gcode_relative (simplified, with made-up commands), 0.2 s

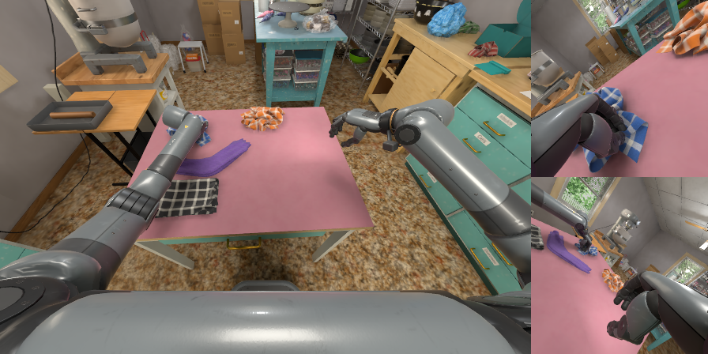R 561 -243 305, 23 19 -95, 73 62 30, 30, tips 17 24 124, 26 70 125, 6 70 125, -15 70 121. L 753 310 132, 2 0 -100, -98 -18 -2, 0, tips 16 -46 120, 25 -58 124, 6 -58 123, -13 -56 121. Base. Head 0 54. Camera 121 -1 700, 58 0 -81, 0 -100 0

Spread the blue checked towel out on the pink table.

T1 G91 G1 X0.0 Y0.0 Z0.0 A0.0 B0.0 C0.0 S30.0
T2 G91 G1 X-0.4 Y0.0 Z0.5 A0.0 B0.0 C0.0 S0.2
T2 M100 (thumb) 0.7 -1.1 -0.8
T2 M100 (middle) 0.0 1.8 -0.5
T2 M100 (ring) 0.3 1.9 0.0
